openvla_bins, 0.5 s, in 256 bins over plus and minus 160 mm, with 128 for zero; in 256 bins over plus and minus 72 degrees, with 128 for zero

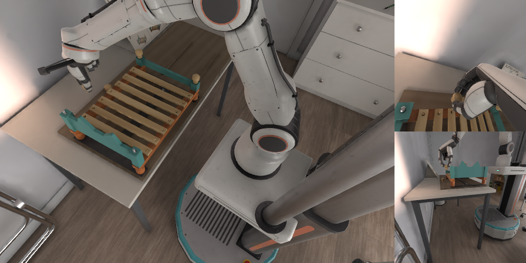R -417 -180 855, -9 52 85, -57 -72 39, 23, tips 22 44 176, 34 88 178, 9 87 178, -15 61 79, -31 59 72. Base. Camera 1617, 8 -53 -84

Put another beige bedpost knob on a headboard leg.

108 175 53 130 115 108 15 128 128 128 128 128 128 128 128 128 128 128 128 128 128 128 128 128 128
